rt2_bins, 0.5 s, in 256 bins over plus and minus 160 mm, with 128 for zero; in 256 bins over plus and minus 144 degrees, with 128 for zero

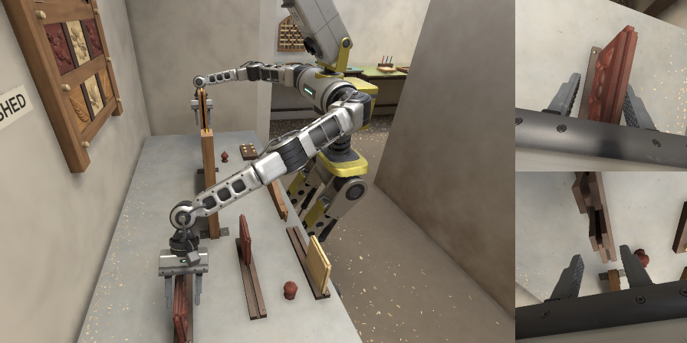R 501 -453 160, 0 25 -97, -100 -1 0, 50. L 588 524 90, 10 47 -88, 99 0 12, 55. Base. Camera 509 930 695, -19 -83 -53, -98 21 3

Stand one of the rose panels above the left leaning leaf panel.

0 128 128 128 128 128 128 140 128 128 128 128 128 128 255 128 128 128
